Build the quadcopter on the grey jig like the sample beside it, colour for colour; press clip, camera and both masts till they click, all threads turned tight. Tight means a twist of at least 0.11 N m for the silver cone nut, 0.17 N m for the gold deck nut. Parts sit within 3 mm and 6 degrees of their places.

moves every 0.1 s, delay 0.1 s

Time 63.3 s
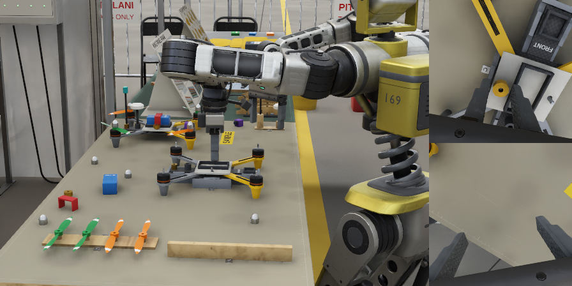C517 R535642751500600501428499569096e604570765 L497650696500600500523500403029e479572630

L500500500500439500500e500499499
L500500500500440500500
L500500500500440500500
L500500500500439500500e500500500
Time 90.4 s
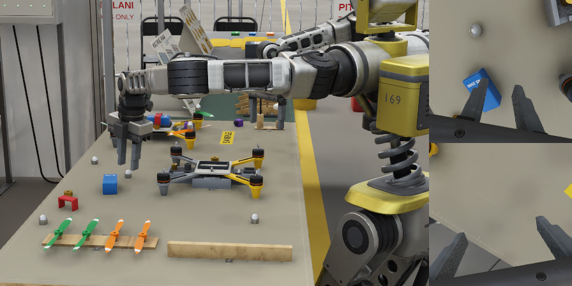C517 R535642751499600501428499569096e604570765 L440648670490599507585513448034e484578606

L464502485507453498500
L464503484507453498500e498496509
L463502484507453498500
L463501484508454498500
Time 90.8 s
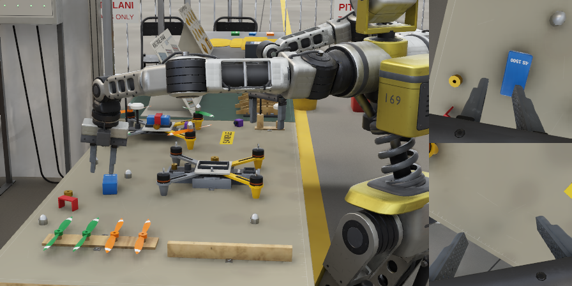C517 R535642751499600501428499569096e604570765 L422649662486599510596511526034e483578610

L467502485508457498500
L470502487507461498500
L476502490506469498500
L482501492504477499500
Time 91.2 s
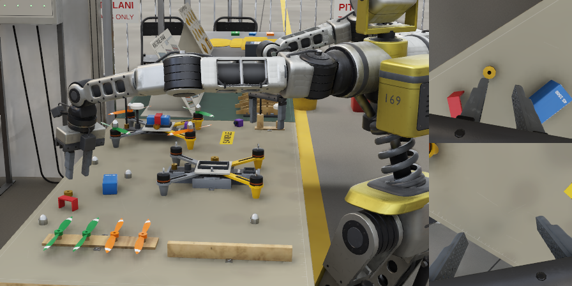C517 R535642751499600501428499569096e604570765 L411650656484598511570503571034e481579615

L490500495502487500500
hold
L500500500500500500500
hold
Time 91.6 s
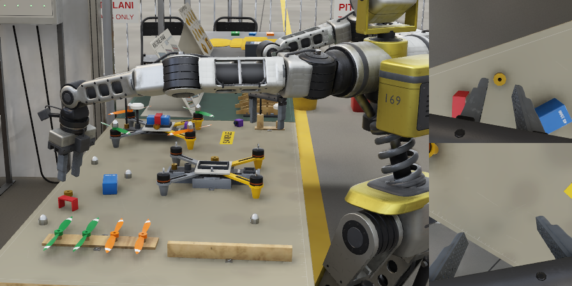C517 R535642751500600501428499569096e604570765 L407650655483598512558500582034e480580619

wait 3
L498508500
L497516501
L497519502
L497518503
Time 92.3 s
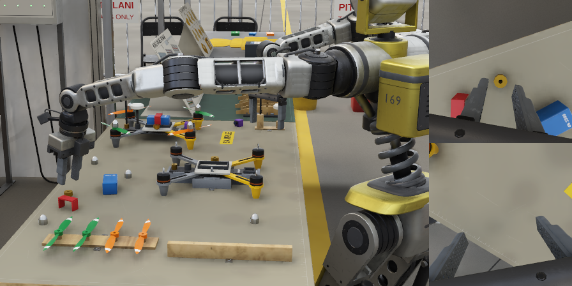C517 R535642751499600501428499569096e604570765 L407654655483598512558500582034e480581621

L497515502
L498511502
L499506501
hold
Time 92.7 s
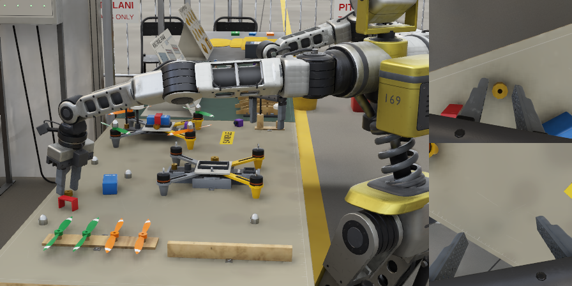C517 R535642751500600501428499569096e604570765 L406660656483598512558500581034e479585625

hold
L500500500500500500466
hold
hold
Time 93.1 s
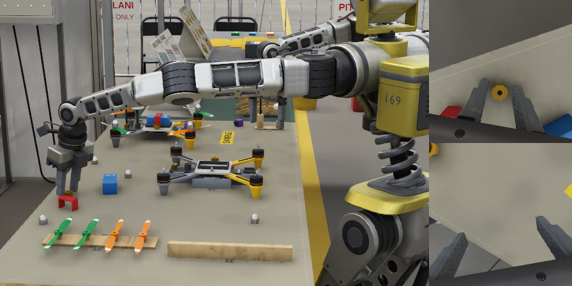C517 R535642751499600501428499569096e604570765 L405661656483598512558500581019e479585625

hold
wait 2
L506490501500497499500
L514480503500494499500
L527475506500488499500
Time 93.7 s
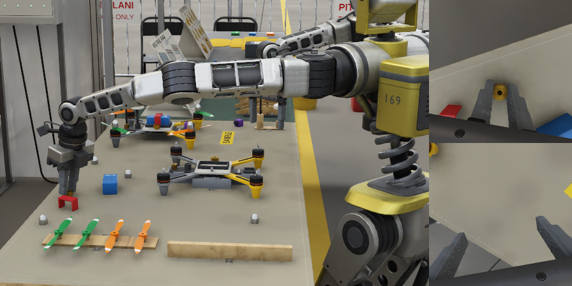C517 R535642751500600501428499569096e604570765 L407658656483598511556500583019e480582621

L539477508500482498500
L548481510499478497500
L554485512499476497500
L557488513499474498500
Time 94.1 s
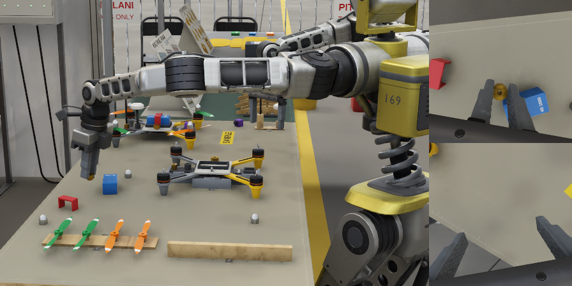C517 R535642751500600501428499569096e604570765 L421650659483598507536500593019e483578609

L558490512499473498500
L558491512499473498500
L558492512499473498500
L559494512499473499500
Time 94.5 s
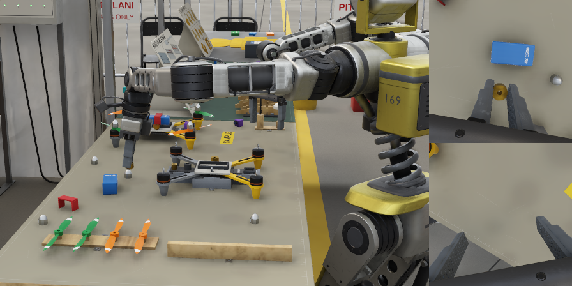C517 R535642751500600501428499569096e604570765 L446645665483599500498500600019e487579601

L559496512499473500500
L559497513499473500500
L559498513499474500500
L555499512499475500500e491488525
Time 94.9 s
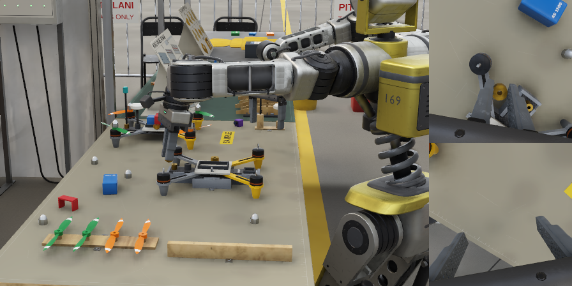C517 R535642751500600501428499569096e604570765 L470642671484598493459500591019e486579603

L550500510498477501500
L541499508498482501500
L531500506499486500500
L517500503500492500500
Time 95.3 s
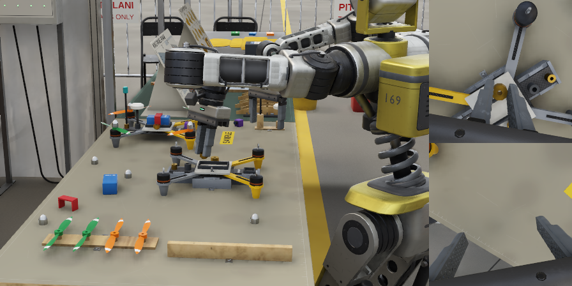C517 R535642751500600501428499569096e604570765 L491641675485598486433500574019e482574614

L507500501500497500500
hold
hold
L498505499
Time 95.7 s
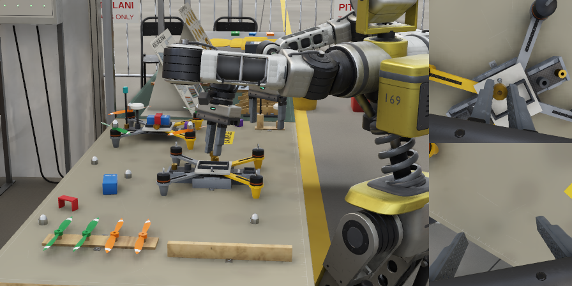C517 R535642751500600501428499569096e604570765 L496641676486598485427500569019e481573618

L497509497
L497512497
L498512499
L499512500
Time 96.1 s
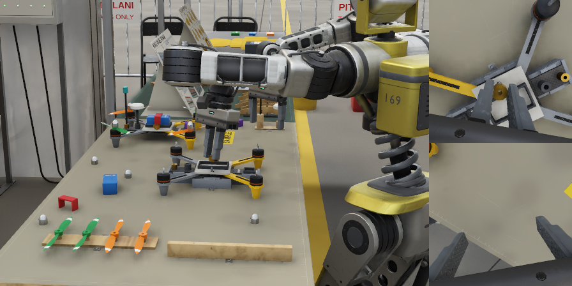C517 R535642751500600501428499569096e604570765 L495645675486598485427500569019e481575617

L500511500
L500509500
L500506500
L500503500
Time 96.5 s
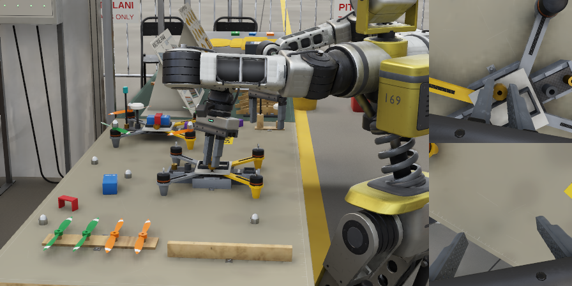C517 R535642751500600501428499569096e604570765 L495650675486598485427500569019e481576618

hold
hold
L500500500
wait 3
L500500500500500500515
hold
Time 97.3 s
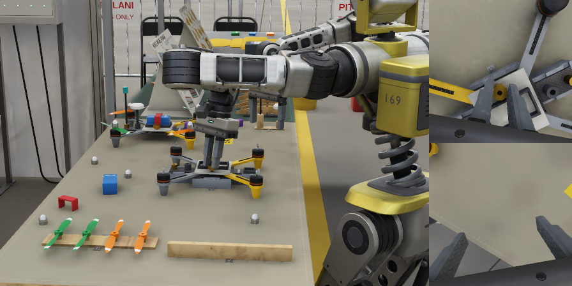C517 R535642751500600501428499569096e604570765 L495650675486598485427500569028e481576618

hold
hold
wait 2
L502501502509487493500
L503501503517477487500
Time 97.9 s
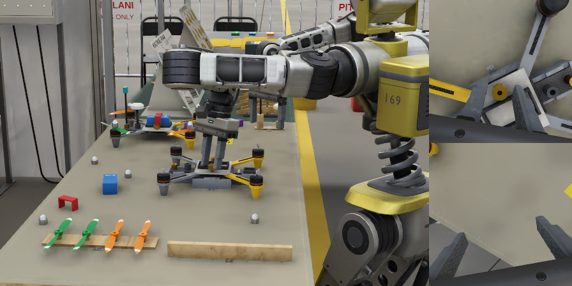C517 R535642751499600501428499569096e604570765 L495650675487598486426500567034e481576618

L502501502513483490500
L501500501505494496500
hold
hold
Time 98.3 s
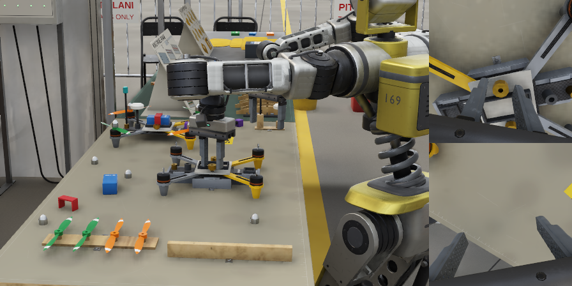C517 R535642751499600501428499569096e604570765 L496650676500600500414500551034e484579607

L500500499500500500466
hold
hold
hold
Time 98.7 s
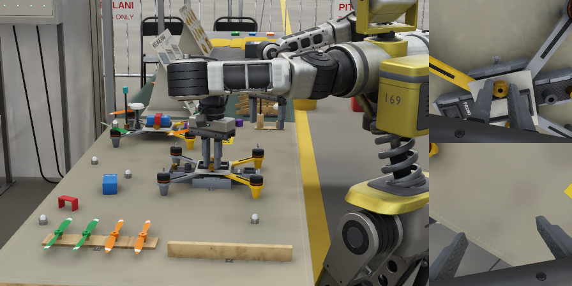C517 R535642751500600501428499569096e604570765 L496650676500600500414500551020e484579607

L500500500500504500500
L500501500500523500500
L500501500500544500500
L500501500500556500500
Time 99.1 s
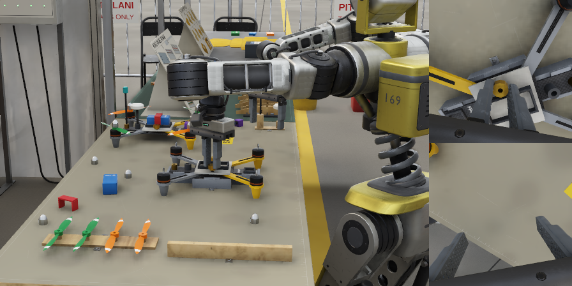C517 R535642751499600501428499569096e604570765 L496650676500600500427500569020e484579607

L500501500500560500500e500498501
L500501500500561500500
L500501500500561500500
L500501500500561500500
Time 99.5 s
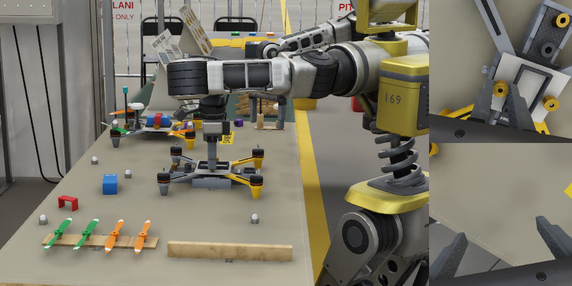C517 R535642751499600501428499569096e604570765 L495650676500600500507500600020e484579607

L500501500500560500500
L500501500500560499500e501497501
L500501500500561499500
L500501499500561500500
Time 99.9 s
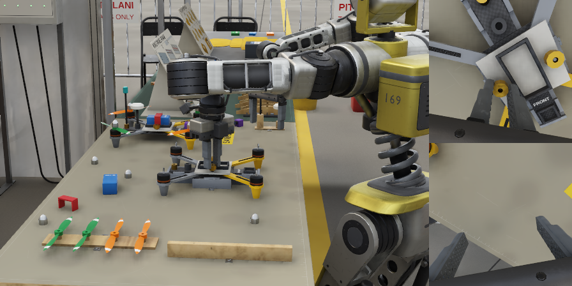C517 R535642751500600501428499569096e604570765 L496650676500600499588500548020e484579607

L500501499500560500500
L500501499500560500500
L500501499500561499500e501497500
L500501499500561499500
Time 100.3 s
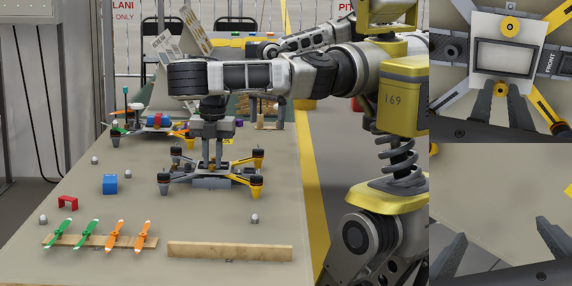C517 R535642751499600501428499569096e604570765 L496650676500600500596500472020e484579607

L500501499500561500500
L499501499500561500500
L499501500499560500500
L499501500499560500500
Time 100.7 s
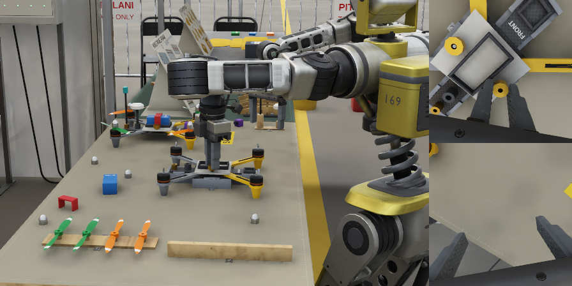C517 R535642751499600501428499569096e604570765 L496650676500600500538500408020e484579607

L499501500500561500500e500497501
L499501500500561500500
L499501500500561500500
L499501500500560500500
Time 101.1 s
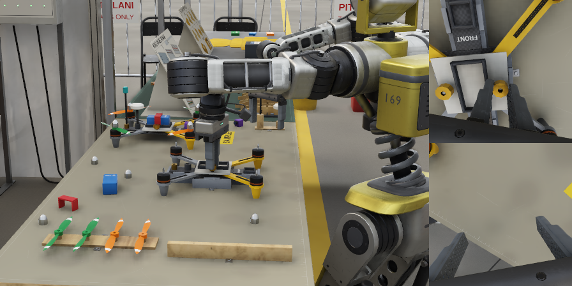C517 R535642751499600501428499569096e604570765 L496650676500600500443500418020e484578607

L499501500500560500500
L499501500500559500500e500499501
L500501500500554500500
L500501500500534500500
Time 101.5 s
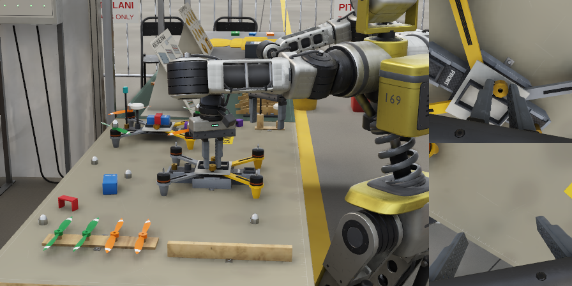C517 R535642751499600501428499569096e604570765 L496650676500600500402500480020e484579607

L500501500500513500500
hold
hold
L500501500500500500510
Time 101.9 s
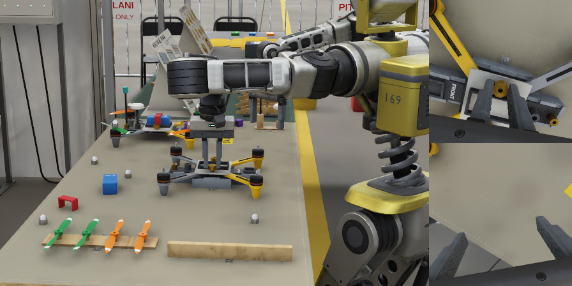C517 R535642751499600501428499569096e604570765 L496650676500600500400500501020e484578607

L500501500500500500509
hold
L500500501500499500500
L500499501500495500500
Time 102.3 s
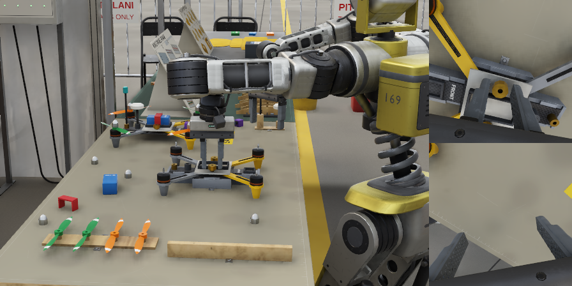C517 R535642751500600501428499569096e604570765 L496651676500600500400500501029e484579607

L500499500500475500500
L500500500500453500500
L500500500500442500500e500499500
L500500500500440500500
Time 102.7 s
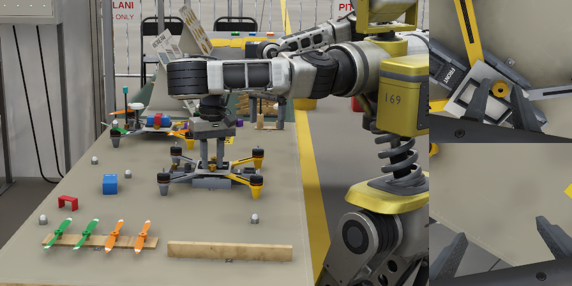C517 R535642751499600501428499569096e604570765 L496650676500600500416500446029e484579607

L500500500500440500500
L500500500500439500500
L500500500500439500500e501499500
L500500500500439500500
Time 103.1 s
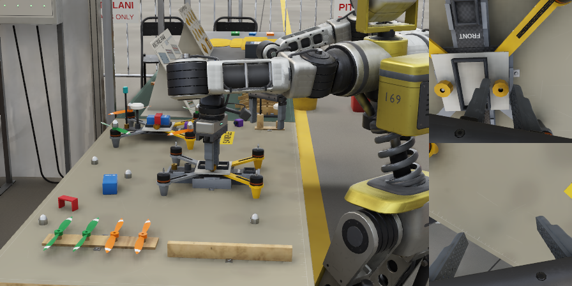C517 R535642751500600501428499569096e604570765 L496650676500600500489500401029e484579607

L500499500500440500500
L500500500500440500500
L500500500500439500500e501497501
L500500500500439501500
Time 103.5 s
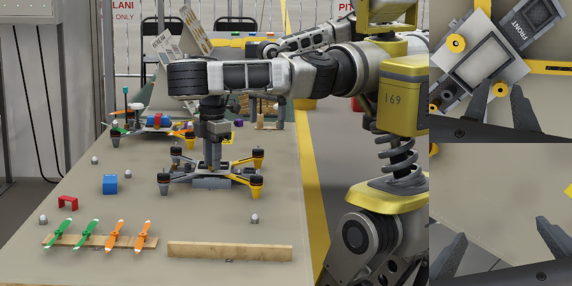C517 R535642751500600501428499569096e604570765 L496650676500600500571500429029e484578607

L500500500500440501500
L500500500500440500500
L500500500500439500500
L500500500500439500500
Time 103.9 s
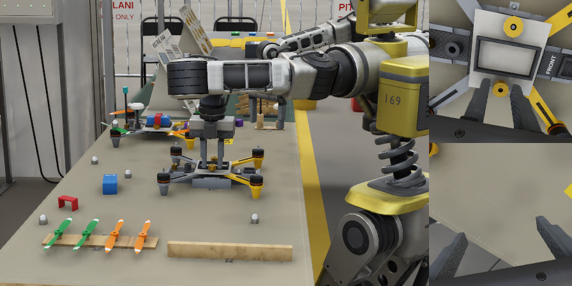C517 R535642751499600501428499569096e604570765 L496650676500600500600500499029e484579607

L500500500500439500500e500499499
L500500500500439500500
L500500500500440500500
L500500500500440500500
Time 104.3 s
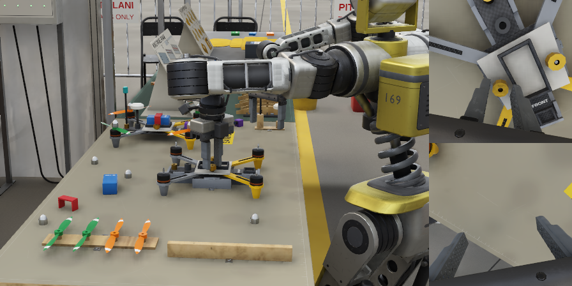C517 R535642751500600501428499569096e604570765 L496650676500600500554500584029e484579607

L500500500500439500500
Re500501500 L500500500500439500500e500497501
L500500500499440500500
L500499500500444500471
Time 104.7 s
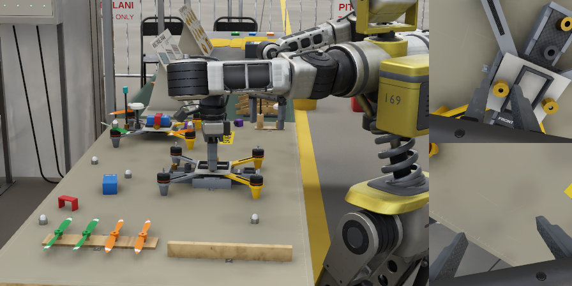C517 R535642751500600501428499569096e604570765 L496650676500600500468500595029e484579607

L500500500500464500500
hold
hold
L500500500500504500500
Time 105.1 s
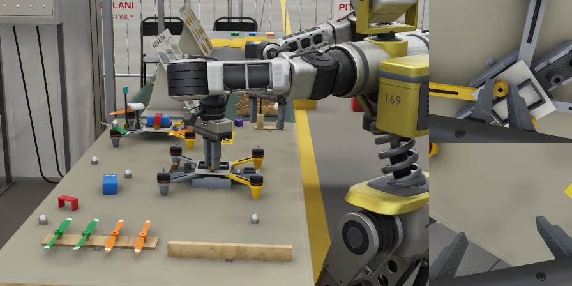C517 R535642751499600501428499569096e604570765 L496650676500600500440500580019e484579607

L500500500500525500500
L500500500500547500500
L500500500500558500500
L500500500500560500500e500498501
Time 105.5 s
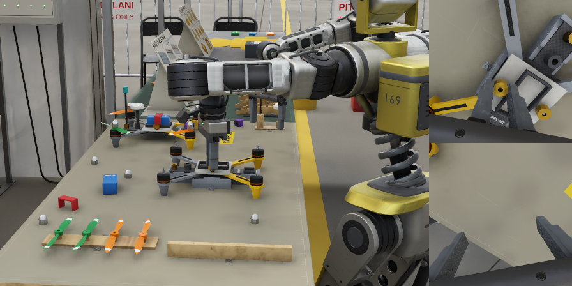C517 R535642751500600501428499569096e604570765 L496650676500600500482500598019e484579607

L500500500500561500500
L500500500500561500500
L500500500500561500500
L500500500500560500500
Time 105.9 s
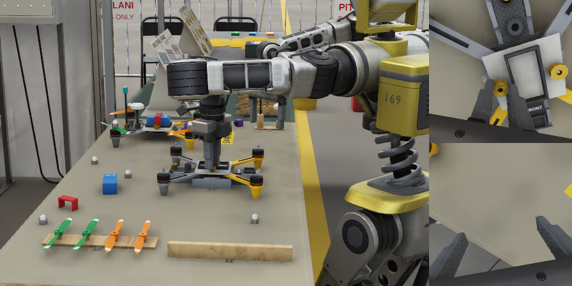C517 R535642751500600501428499569096e604570765 L496650676500600500566500576019e484579607

Re501500500 L500500500500560500500e500497501
L500500500500561500500
L500500500500561500500
L500500500500561500500
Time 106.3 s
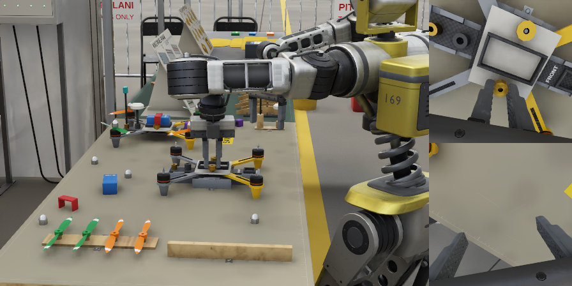C517 R535642751500600501428499569096e604570765 L496650676500600500599500485019e484579607

L500500500500561500500
L500500500500560499500e500498501
L500500500500560500500
L500501500500561500500
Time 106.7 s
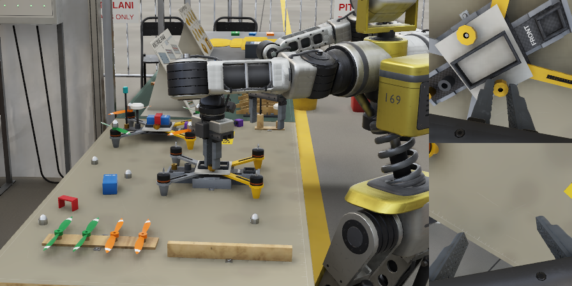C517 R535642751500600501428499569096e604570765 L496650676500600500560500420019e484579607

L500501500499561500500
L500501500500561500500
Re501500500 L500501500500561500500e500497501
L500501500499560500500
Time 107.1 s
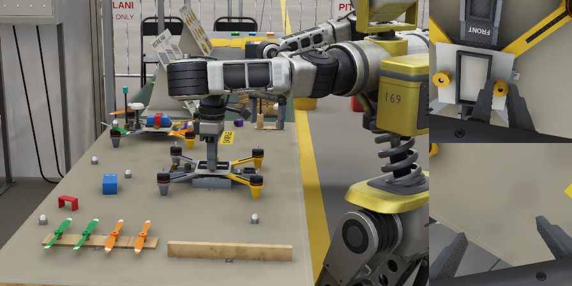C517 R535642751499600501428499569096e604570765 L496650676500600500464500407019e484578607

L500501500499560500500
L500501500500561500500
L500501500500561500500
L500501500499557500500
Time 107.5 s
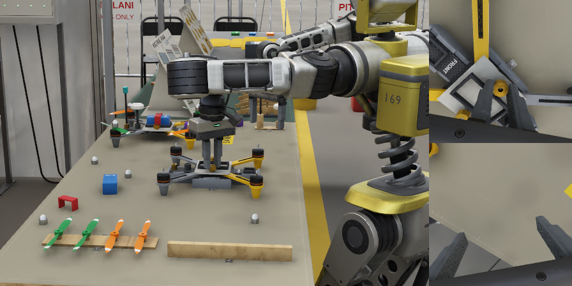C517 R535642751499600501428499569096e604570765 L496650676500600500405500469019e484579607

L500501500500536500500e500498501
L500501500500513500500
hold
hold
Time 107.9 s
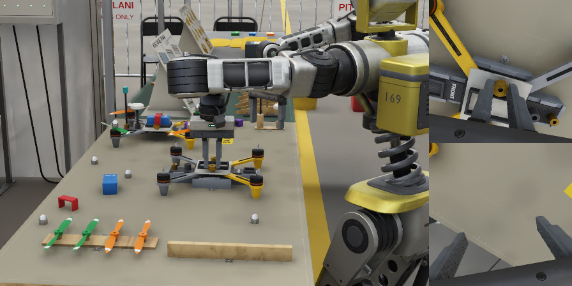C517 R535642751500600501428499569096e604570765 L496650676500600500400500501019e484578607

L500500500500500500510
hold
hold
hold
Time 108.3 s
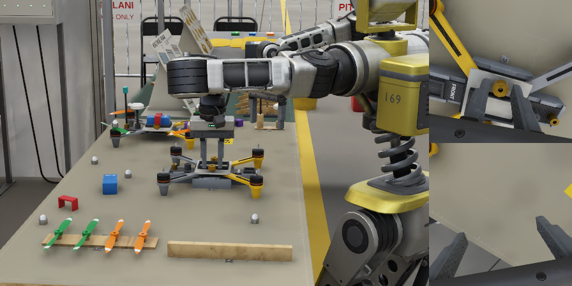C517 R535642751500600501428499569096e604570765 L496650676500600500400500501029e484578607

L500500500500496500500
L500500500500477500500
L500500500500457500500
L500500500500445500500
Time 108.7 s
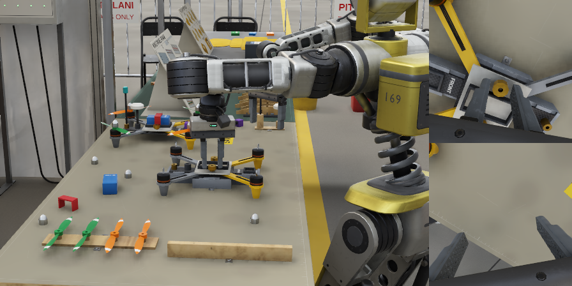C517 R535642751500600501428499569096e604570765 L496650676500600500402500478029e484578607

L500500500500441500500
Re501500500 L500500500500439500500e500498501
L500500500500439500500
L500500500500440500500
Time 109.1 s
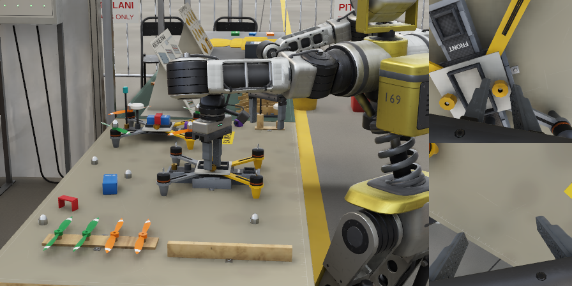C517 R535642751499600501428499569096e604570765 L496650676500600500453500411029e484579607

L500500499500440500500
L499500500500439500500
L500500500500439500500e501497501
L500500500500439500500
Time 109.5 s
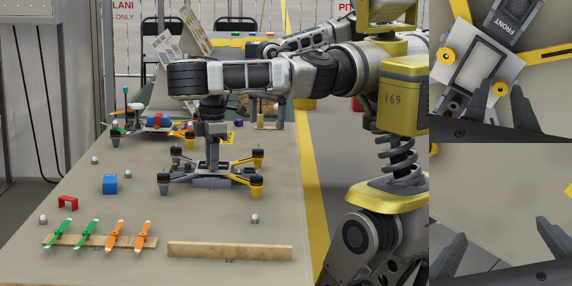C517 R535642751499600501428499569096e604570764 L495650676500600500540500408029e484579607

L500499500500440500500
L500500500500440500500
L500500500500439500500
L500500500500439500500
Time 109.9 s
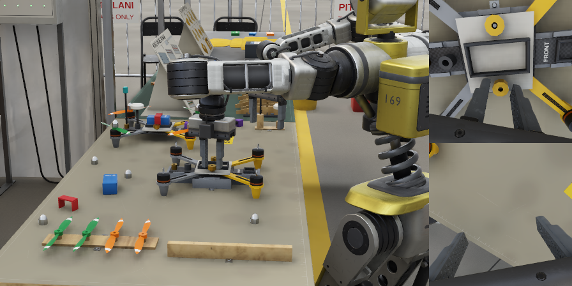C517 R535642751499600501428499569096e604570764 L495650676500600500596500473029e484579607

L500500500500440500500e500499501
L500500500500440501500
L500500500500439501500
L500500500500439500500
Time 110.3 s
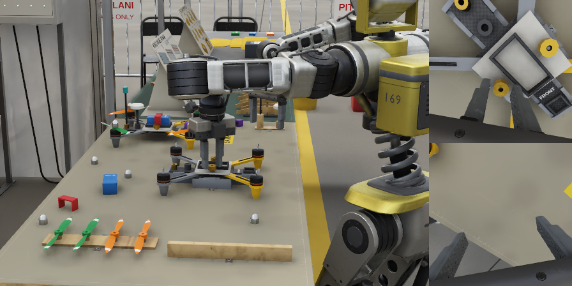C517 R535642751500600501428499569096e604570764 L496650676500600500581500558029e484579607

L500500500500439500500
Re500501500 L500500500500440500500e500497501
L500500500500440500500
L500499501500439500500
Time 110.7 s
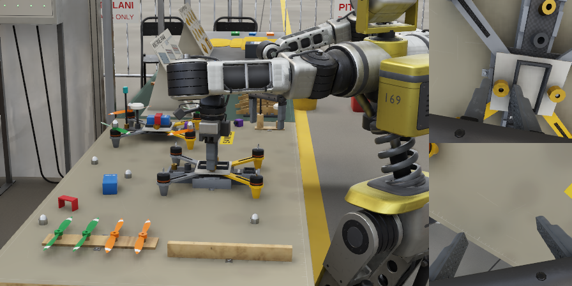C517 R535642751500600501428499569096e604570764 L495650676500600500495500600029e484579607

L500500500500439500500
L500500500500442500500
L500500500500448500471
L500500500500467500500
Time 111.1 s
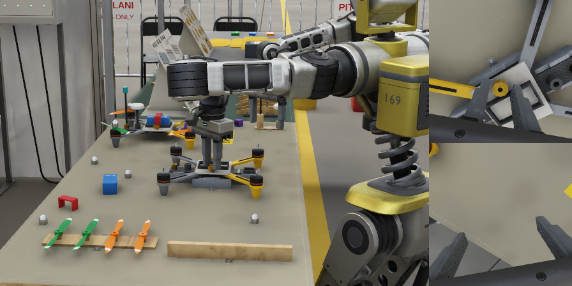C517 R535642751499600501428499569096e604570765 L495650676500600500428500569024e484579607

hold
hold
L500500500500504500500
L500500500500523500500e501495501
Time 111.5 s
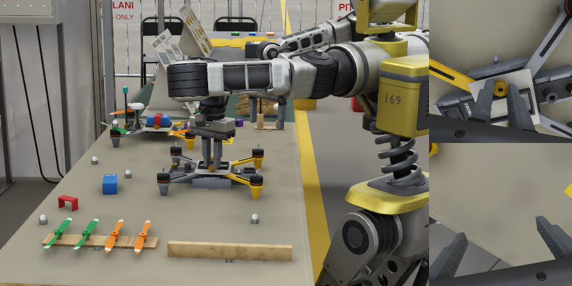C517 R535642751499600501428499569096e604570765 L496650676500600500416500554019e484580607

L500500500500543500500
L500500500500555500500
L500500500500559500500
L500500500500560500500
